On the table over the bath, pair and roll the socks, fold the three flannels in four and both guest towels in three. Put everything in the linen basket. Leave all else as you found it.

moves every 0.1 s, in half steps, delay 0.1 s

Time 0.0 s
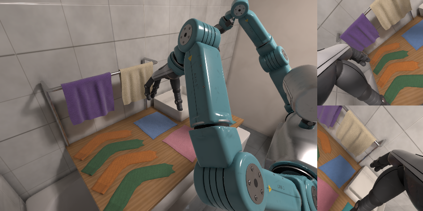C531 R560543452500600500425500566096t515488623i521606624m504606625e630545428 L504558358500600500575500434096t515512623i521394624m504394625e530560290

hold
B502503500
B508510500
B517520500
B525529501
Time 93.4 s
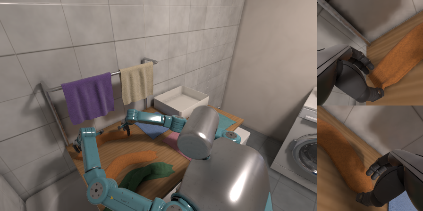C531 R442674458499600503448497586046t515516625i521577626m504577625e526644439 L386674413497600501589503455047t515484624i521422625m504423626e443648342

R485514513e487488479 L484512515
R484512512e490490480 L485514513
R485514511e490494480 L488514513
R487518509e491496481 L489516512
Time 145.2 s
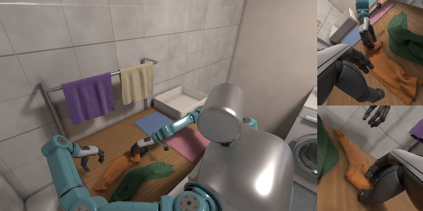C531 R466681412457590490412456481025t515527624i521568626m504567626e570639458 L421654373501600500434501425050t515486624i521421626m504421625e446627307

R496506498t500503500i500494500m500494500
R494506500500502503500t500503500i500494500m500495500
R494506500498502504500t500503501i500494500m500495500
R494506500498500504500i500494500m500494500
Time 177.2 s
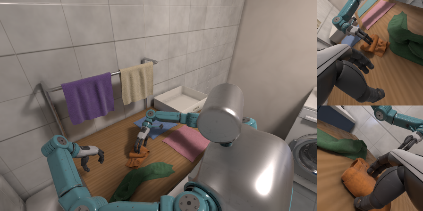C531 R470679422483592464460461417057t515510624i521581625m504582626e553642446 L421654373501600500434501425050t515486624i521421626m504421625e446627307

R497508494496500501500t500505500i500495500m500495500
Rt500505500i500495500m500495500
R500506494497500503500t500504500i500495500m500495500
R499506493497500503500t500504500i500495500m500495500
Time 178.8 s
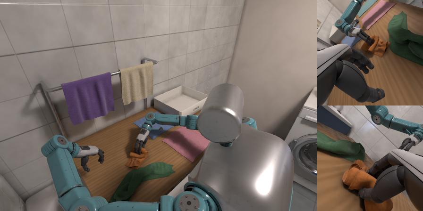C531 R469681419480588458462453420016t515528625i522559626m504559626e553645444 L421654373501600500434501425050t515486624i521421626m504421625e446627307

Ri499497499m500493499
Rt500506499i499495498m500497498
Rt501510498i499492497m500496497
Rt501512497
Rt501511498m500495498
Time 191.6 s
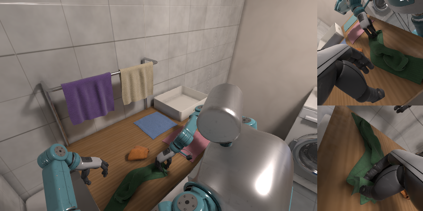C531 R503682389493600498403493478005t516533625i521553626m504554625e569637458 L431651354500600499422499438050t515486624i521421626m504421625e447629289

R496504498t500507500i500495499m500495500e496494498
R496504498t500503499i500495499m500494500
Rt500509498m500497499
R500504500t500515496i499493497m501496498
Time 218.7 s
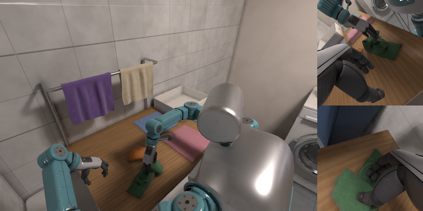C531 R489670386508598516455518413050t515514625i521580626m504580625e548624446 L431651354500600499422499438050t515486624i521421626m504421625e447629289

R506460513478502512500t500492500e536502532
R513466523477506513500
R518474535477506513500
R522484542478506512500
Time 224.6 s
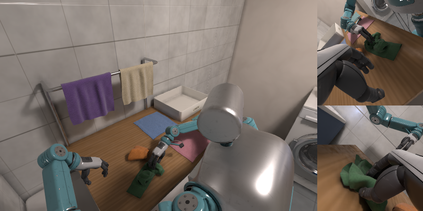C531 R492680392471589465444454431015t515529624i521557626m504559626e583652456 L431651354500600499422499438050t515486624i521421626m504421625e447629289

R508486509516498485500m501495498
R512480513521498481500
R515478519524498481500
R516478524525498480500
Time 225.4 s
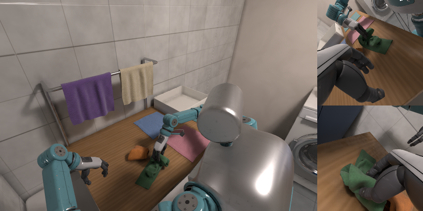C531 R499673401496600496439494421013t515528625i521556626m504557626e574634461 L431651354500600499422499438050t515486624i521421626m504421625e447629289

R503488503527496482500
R497488494527496482500i500493498
R493490490528496480500t501511498
R489492485527496482500
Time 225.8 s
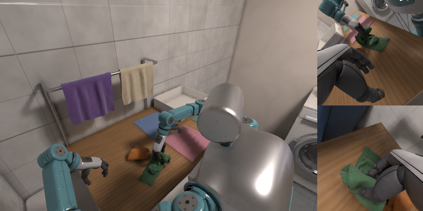C531 R500671401510598516443519420013t515528625i521555626m504557626e563625457 L431651354500600499422499438050t515486624i521421626m504421625e447629289

R488494481527496482500i500493497m500496498
R487496479527494482500i499492497
R486496478527494482500
R486498475527494482500t500512497m500496499
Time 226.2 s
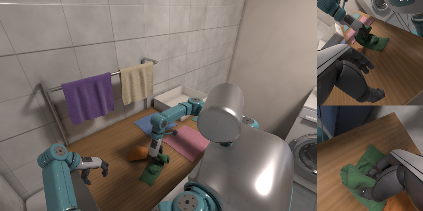C531 R497670398523591535450542424013t515528625i521555626m504556625e549619448 L431651354500600499422499438050t515486624i521421626m504421625e447629289

R483500472528494483500
R480504469526492484500
R479506465525490486500
R478510463522490488500
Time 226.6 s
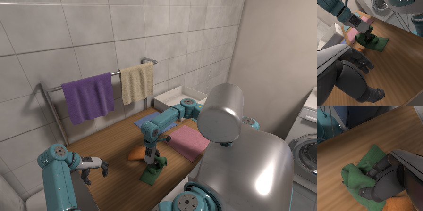C531 R494670392531579553460561432012t515528625i521554626m504556625e537615434 L431651354500600499422499438050t515486624i521421626m504421625e447629289

R480512469512492495500
R484514476501494501500
R490512482497496503500
R492510488
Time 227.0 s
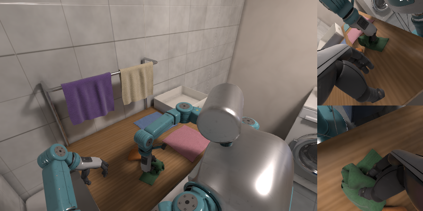C531 R490672387530576558465565433012t515528625i521554626m504556625e532616426 L431651354500600499422499438050t515486624i521421626m504421625e447629289

hold
hold
R501500499499500501500
hold
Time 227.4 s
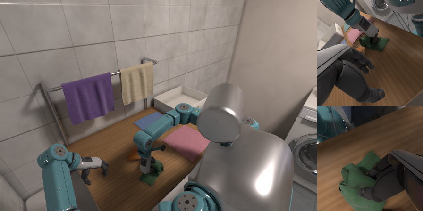C531 R490673386529577557464564432012t515528625i521554626m504556625e532616426 L431651354500600499422499438050t515486624i521421626m504421625e447629289

hold
hold
R500500500490500504500m500497499e508496515
R499498499483500508500t500506498i500500499m500503499
R499498499480502510500t500497499i501512500m500512500
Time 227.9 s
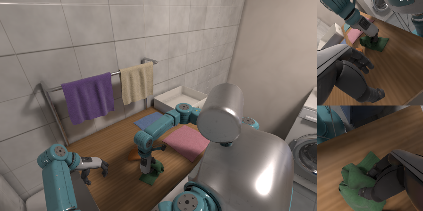C531 R490673386528580553463560429013t515528625i521555626m504556626e534616429 L431651354500600499422500438050t515486624i521421626m504421625e447629289

R497498497478502512500t500492499i500518500m500516500
R497498497478502512500t500491500i500517500m500515500
R499498499478502512500t500493500i500510499m500508500
R499498499478502512500t500497500i500503500
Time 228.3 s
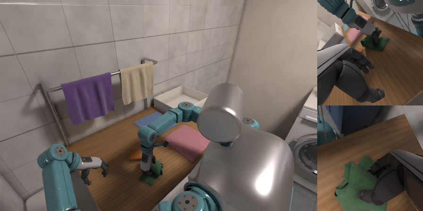C531 R489673385521589540458545421038t515520624i521574626m504574625e538620436 L431651354500600499422500438050t515486624i521421626m504421625e447629289

R499498499478502512500
R499500499478502512500t500501500m500499500
R499500499480502510500
hold
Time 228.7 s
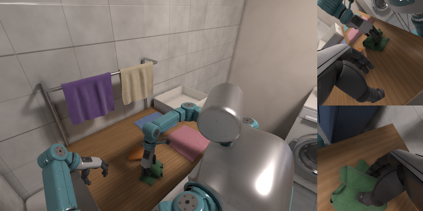C531 R488673384513596524453528416041t515519624i521575626m504575625e544624442 L431651354500600499422500438050t515486624i521421626m504421625e447629289

hold
R500500500500500500500
R500500500
hold
hold
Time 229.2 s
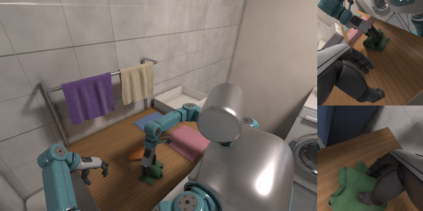C531 R488673383512597521452524415040t515519624i521575626m504574625e544625442 L431651354500600499422499438050t515486624i521421626m504421625e447629289

R500490500497500503500t500496500i500504500m500504500
R501478501491500505500t500490500i500509500m500510500
R503464503485500508500t500486500i500514500m500514500
R503458506482500510500t500489500
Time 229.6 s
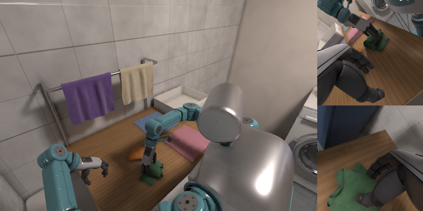C531 R488669383508598516452518414058t515511624i521584626m504584625e547625445 L431651354500600499422499438050t515486624i521421626m504421625e447629289

R506460513478502512500
R513466523477502513500m500502500
R519474534477502513500
R523482541478502512500
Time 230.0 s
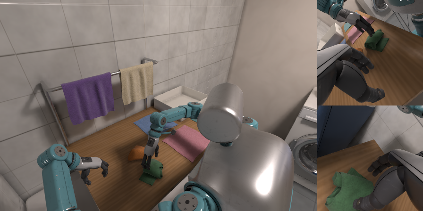C531 R490661387499600499450499414070t515505624i521589626m504589625e556628452 L431651354500600499422500438050t515486624i521421626m504421625e447629289

R526496544478502512500e567526539
R524506545480502510500
R522512542482502510500
R519514534485502508500
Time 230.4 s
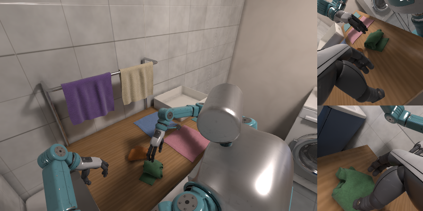C531 R495661396490598485449482416070t515504624i521589626m504589625e570634459 L431651354500600499422500438050t515486624i521421626m504421625e447629289

R514514522491500505500
R509512516494500503500
R502508509
hold
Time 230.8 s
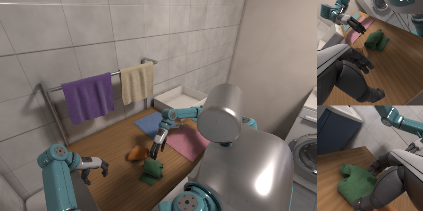C531 R497664400487597480450476417070t515504624i521589626m504589625e576638461 L431651354500600499422499438050t515486624i521421626m504421625e447629289

hold
hold
R500506494497500503500t500495500i500505500m500505500
R499514487494498503500
R497522481491498505500
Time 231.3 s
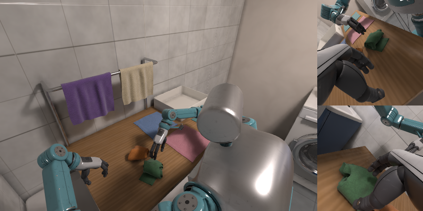C531 R497665399486597478450474417075t515502624i521592626m504592626e576640460 L431651354500600499422499438050t515486624i521421626m504421625e447629289

R494530476490498507500
R494536478488496508500
R495538483487496506500
R496540487491498505500
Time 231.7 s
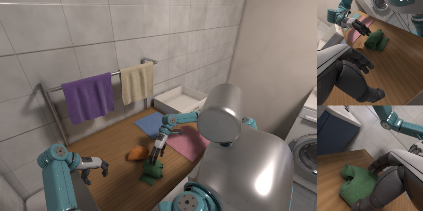C531 R496671394483594470453466418079t515500624i521594626m504594625e577647457 L431651354500600499422499438050t515486624i521421626m504421625e447629289

R496540490
R497530494
R499520499
R499510501500500500500
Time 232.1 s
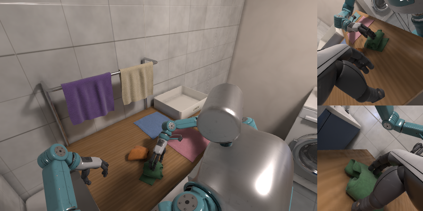C531 R495678392481593467454462419079t515500624i521594626m504594625e578651456 L431651354500600499422499438050t515486624i521421626m504421625e447629289

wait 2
Rt500499500
hold
Rt500504500i500497500m500496500
R500504500499500501500t500505500m500495500
R500506497i500497500m500495500
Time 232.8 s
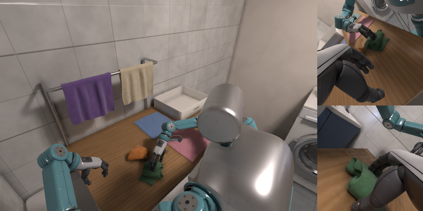C531 R495679392481593468455463419076t516501624i521593626m504592625e578652455 L431651354500600499422499438050t515486624i521421626m504421625e447629289

R499504496497500500500t500505500i500497500m500495500
R499506496496500501500t500505500i500497500m500495500
R497506497t500505500i500497500m500495500
R497506497t500505500i500497500m500495500
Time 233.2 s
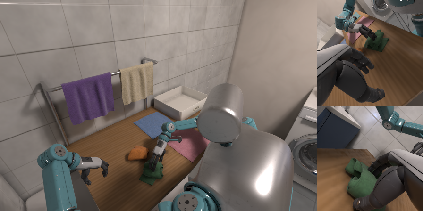C531 R495679392480592466455461420066t516507624i521589626m504587625e578652455 L431651354500600499422499438050t515486624i521421626m504421625e447629289

R499506496499500501500t500505500i500497500m500495500
R499506496496500501500t499505500i500497500m500495500
R499506496t500504500i500496500m500495500
R499506496t500504500m500495500
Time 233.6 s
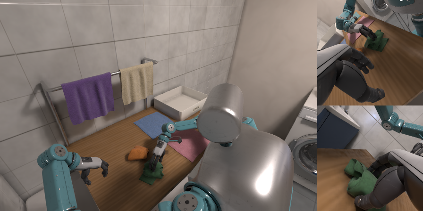C531 R494679391480591465455459421056t515512624i521585626m504582626e578653454 L431651354500600499422499438050t515486624i521421626m504421625e447629289

R499506496499500501500t500504500i500496499m500495499
R497506494497500503500t500504500i500496499m500494499
R497506494496500501500t500503500i500495500m500495500
Rt500503500i500495500m500495500
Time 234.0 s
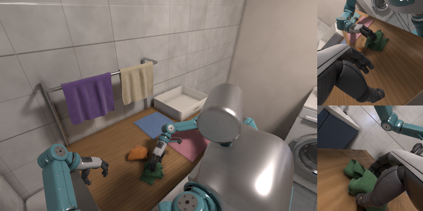C531 R494680390479591463455458421047t515517624i521580625m504577625e578654454 L431651354500600499422499438050t515486624i521421626m504421625e447629289

R499506496497500500500t500503500i500495500m500495500
R497506494497500503500t500503500i500495500m500495500
Rt500503501m500495500
R497506497499500501500t500503500i500496500m500494499
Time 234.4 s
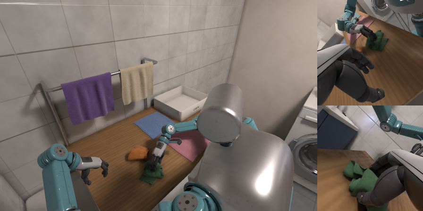C531 R494680389478590462456456422039t516520624i521574625m504573626e578655453 L431651354500600499422499438050t515486624i521421626m504421625e447629289

R497508497497500500500t500503500i500495500m500494499
R499508496497500500500t499504500m500494500
R499508496497500500500i500496500
R499508496499500501500t500503500i500495500m500494499
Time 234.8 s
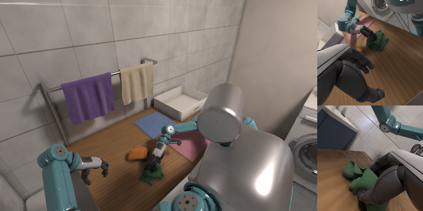C531 R493680389477589460456454422031t515524624i521570625m504570626e578656453 L431651354500600499422499438050t515486624i521421626m504421625e447629289

R497508497499500501500t500504500i500495500m500496499
R497510497497500500500i500495500m500498499
Rt500504500i500494500e500500500
Rt500504500i500494500
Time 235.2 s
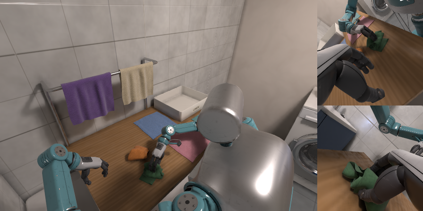C531 R493681388477588459457453423026t515526624i521566626m504568625e578657452 L431651354500600499422499438050t515486624i521421626m504421625e447629289

Rt500504500i500493499m500499500
Rt500505500i500492499
Rt500501500i500496499
Rt500506498i500493498m500497499
Rt501510497i499491497m500496499
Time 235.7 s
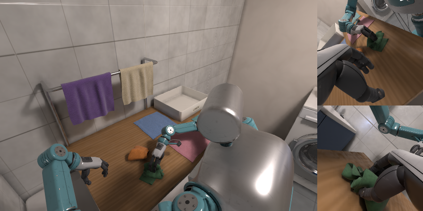C531 R493681388477588459457452423022t515528625i521563626m504568625e578656453 L431651354500600499422499438050t515486624i521421626m504421625e447629289

hold
R501506501
R503500503507500496500t501507499
R504494504513500494500
R507488507519500488500
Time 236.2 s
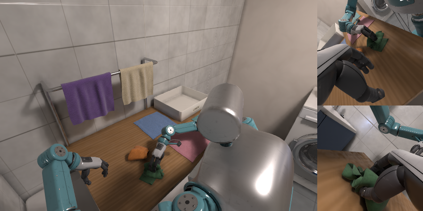C531 R493680388478589461456455422019t515531624i521562626m504567625e577654454 L431651354500600499422499438050t515486624i521421626m504421625e447629289

R509482510524500484500
R512480513526500484500
R513482515528500486500t501507498i500493498
R515484516529500485500m500498500
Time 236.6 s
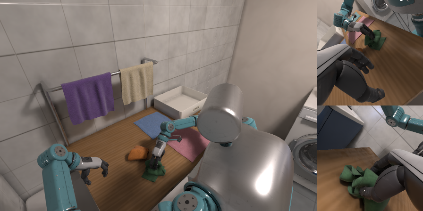C531 R495677391487597477453474416017t515531624i521560625m504566625e573645457 L431651354500600499422499438050t515486624i521421626m504421625e447629289

R513484518528500483500
R511488515528502483500
R508490509528502483500
R503490500528500483500e455452489
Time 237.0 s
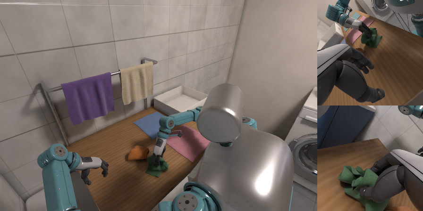C531 R499674395499600498450498413016t515531624i521559625m504565625e567635457 L431651354500600499422499438050t515486624i521421626m504421625e447629289

R496490493529500485500
R493492490529500485500
R494492487528500483500
R489494485528500483500
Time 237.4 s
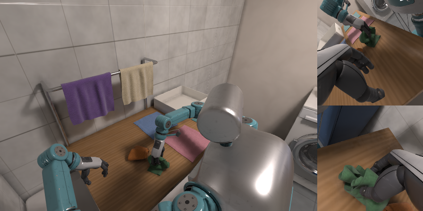C531 R498672395511598519451522416015t515532624i521559625m504565625e555626452 L431651354500600499422499438050t515486624i521421626m504421625e447629289

R490494482529502485500
R488496481529502485500
R487496479526500484500m500498499
R484500476526500484500
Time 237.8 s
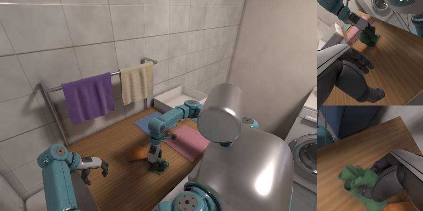C531 R497671392523589539455545423015t515532624i521558625m504565625e543620442 L431651354500600499422499438050t515486624i521421626m504421625e447629289

R484502474529502485500
R480506469526502484500m500499500
R476510465525500486500
R479512468515500492500
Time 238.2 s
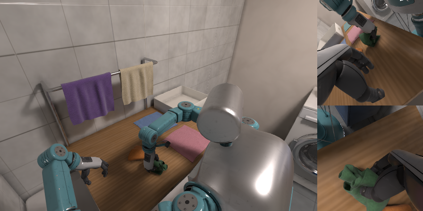C531 R493671386534577555461564434014t515532624i521558625m504564625e532616426 L431651354500600499422499438050t515486624i521421626m504421625e447629289

R484512474
R490512482499500501500
R492510488497500503500
R495506494
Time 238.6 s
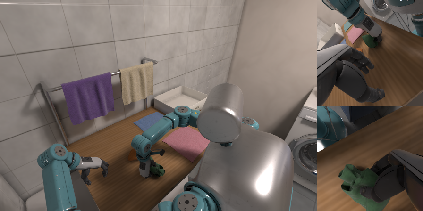C531 R490674381535574558462568437014t515532624i521558625m504564625e530618420 L431651354500600499422499438050t515486624i521421626m504421625e447629289

hold
hold
R500500500490500507500
R500498497481500512500t500501499i500500499m500502500e515502535
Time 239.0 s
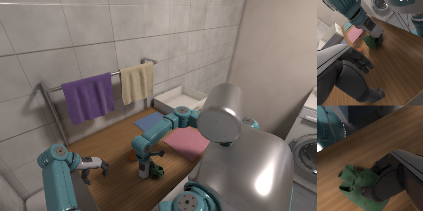C531 R489674381534575557461566436014t515532624i521558625m504564625e530618422 L431651354500600499422499438050t515486624i521421626m504421625e447629289

R500498497477500513500t500491501i500512501m500509501
R497498497477500513500t500484501i500520501m500514501
R499498499477500513500t500484500i500518500m500512500
R499498499478500514500t500490500
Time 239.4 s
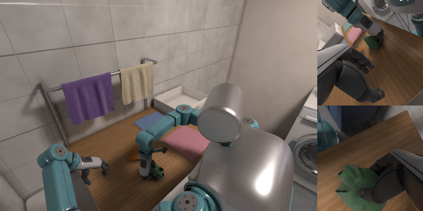C531 R489674380526586543455550426039t515520625i521573626m504575626e535621430 L431651354500600499422500438050t515486624i521421626m504421625e447629289

R499498499479500513500t500496500
R499498499478500512500i500501500
R499500499477500513500
R499500499479500513500
